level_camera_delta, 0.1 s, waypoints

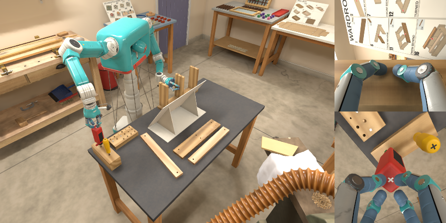R -379 783 810, -2 100 0, -56 -1 -83, 20, tips 0 -17 123, 16 0 123, 0 16 123, -16 0 123. L 98 913 1364, 74 -1 -67, -46 71 -52, 21, tips 0 14 121, 15 0 122, 0 -21 122, -20 0 123. Base. Camera 1033, 0 65 76, 100 -1 0

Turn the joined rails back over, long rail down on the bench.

R500499500500499499501t500500500i500500500m500501500r500500500 L499503502499500501486t500472478i459498459m499543460r544498459 B500500500
